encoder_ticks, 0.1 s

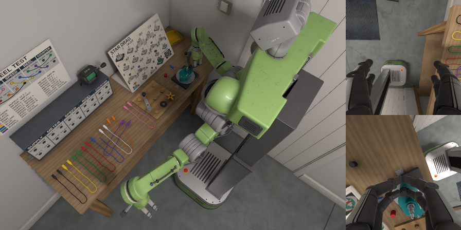R joints 12 -9 36 82 125 141 -42, 457 -275 81, 0 0 -100, -91 41 0, 0, tips 18 -7 143, 18 3 141, -18 14 146, -18 -13 145. L joints 80 -25 79 62 114 156 -146, 151 566 190, 1 -1 -100, 100 0 1, 126, tips 18 74 147, 18 -74 147, -18 -74 147, -18 74 147. Torso joints 798. Base. Camera -26 639 1309, 26 -39 -88, -79 -62 4
2182,1948,2460,2980,3476,3651,1569,0,18,-7,143,18,3,141,-18,14,146,-18,-13,145,2954,1760,2951,2749,3339,3825,382,126,18,74,147,18,-74,147,-18,-74,147,-18,74,147,798,0,0,2048

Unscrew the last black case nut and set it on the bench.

2180,1946,2488,2946,3487,3632,1386,0,19,-5,143,18,1,141,-18,0,140,-18,0,140,2955,1759,2951,2749,3340,3824,382,126,18,74,147,18,-74,147,-18,-74,147,-18,74,147,798,0,0,2048
